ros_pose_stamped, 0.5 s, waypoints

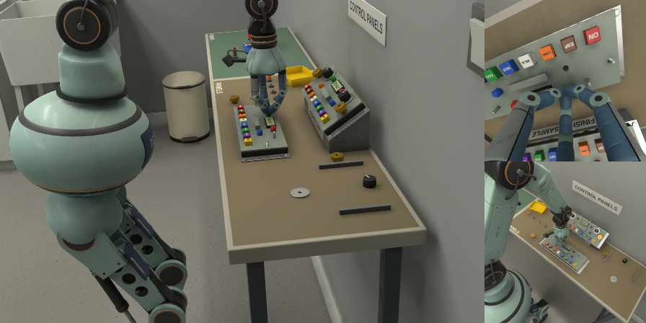R 365 -39 43, 0 0 -100, 77 64 0, 0, tips 0 -6 146, 7 4 147, -6 4 147. Base. Camera 231 -1361 542, 4 90 -43, 99 -8 -7
pose: {position: {x: 0.3655, y: -0.0392, z: 0.0427}, orientation: {x: 0.423, y: 0.906, z: 0.000, w: 0.002}}
gripper: {position: 0.0000}
thumb: {thumb_x: 0.0000, thumb_y: -0.0064, thumb_z: 0.1462}
index: {index_x: 0.0069, index_y: 0.0045, index_z: 0.1471}
middle: {middle_x: -0.0055, middle_y: 0.0043, middle_z: 0.1474}
base: {forward: 0.0000, left: 0.0000, turn_left: 0.000}

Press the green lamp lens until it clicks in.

pose: {position: {x: 0.3650, y: -0.0391, z: 0.0474}, orientation: {x: 0.423, y: 0.906, z: -0.001, w: 0.000}}
thumb: {thumb_x: 0.0000, thumb_y: 0.0004, thumb_z: 0.1435}
index: {index_x: -0.0045, index_y: -0.0027, index_z: 0.1415}
middle: {middle_x: 0.0055, middle_y: -0.0032, middle_z: 0.1407}
